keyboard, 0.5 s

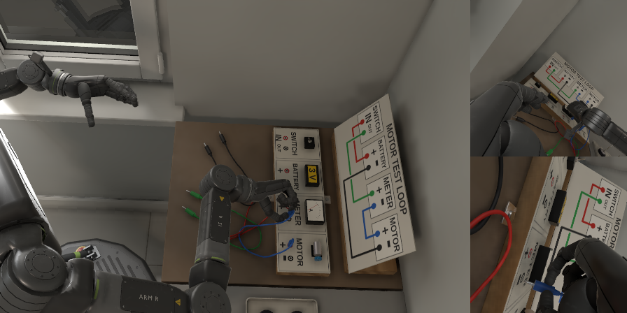R 209 1141 501, 65 50 -57, 66 1 76, 1, tips 18 35 107, 20 56 109, 7 45 63, -10 43 56, -22 42 51. L -241 1012 711, 59 15 -79, -80 6 -59, 96, tips 15 12 123, 21 -106 124, 4 -106 125, -13 -107 122, -28 -104 102. Base. Camera 1202, 5 86 50, 100 -6 0

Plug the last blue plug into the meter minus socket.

R> d5 i1 l2 x1
